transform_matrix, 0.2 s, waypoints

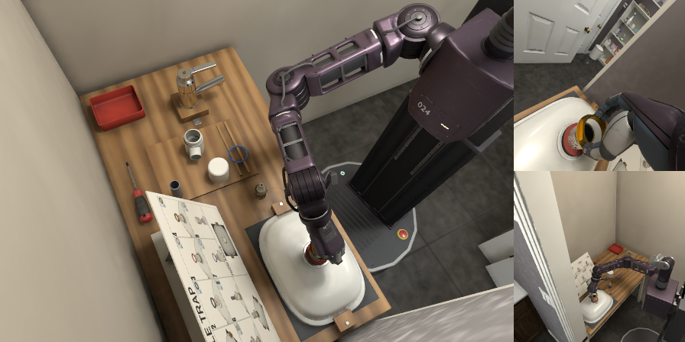R 489 52 174, 1 -1 -100, 3 100 -1, 43, tips 12 11 104, 19 66 105, 5 66 105, -9 36 47, -18 35 43. Camera 791 102 1021, -32 -31 -90, -77 63 6
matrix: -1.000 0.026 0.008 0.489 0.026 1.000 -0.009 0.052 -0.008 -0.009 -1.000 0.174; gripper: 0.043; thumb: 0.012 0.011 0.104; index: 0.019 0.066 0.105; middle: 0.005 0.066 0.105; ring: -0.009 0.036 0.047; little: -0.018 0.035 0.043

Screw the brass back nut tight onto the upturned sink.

matrix: -1.000 0.027 0.008 0.489 0.026 1.000 -0.010 0.051 -0.009 -0.010 -1.000 0.167; gripper: 0.028; thumb: 0.013 0.034 0.099; index: 0.019 0.055 0.103; middle: 0.005 0.052 0.101; ring: -0.009 0.035 0.047; little: -0.018 0.034 0.043
